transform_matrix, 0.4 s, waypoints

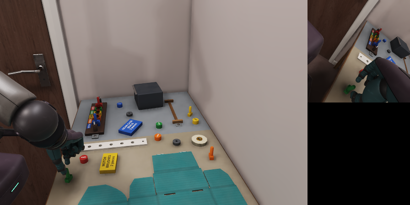R 275 148 55, 0 0 -100, -25 97 0, 12, tips 15 28 124, 15 65 126, 6 43 74, -10 40 66, -22 39 60. Base. Camera 605 -289 483, -16 88 -45, 99 17 -3
matrix: -0.969 -0.248 -0.002 0.275 -0.248 0.969 -0.001 0.148 0.002 -0.001 -1.000 0.055; gripper: 0.012; thumb: 0.015 0.028 0.124; index: 0.015 0.065 0.126; middle: 0.006 0.043 0.074; ring: -0.010 0.040 0.066; little: -0.022 0.039 0.060
base: 0.000 0.000 0.000

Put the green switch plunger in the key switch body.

matrix: -0.969 -0.248 -0.002 0.275 -0.248 0.969 -0.002 0.149 0.002 -0.002 -1.000 0.038; gripper: 0.011; thumb: 0.015 0.027 0.124; little: -0.021 0.040 0.059
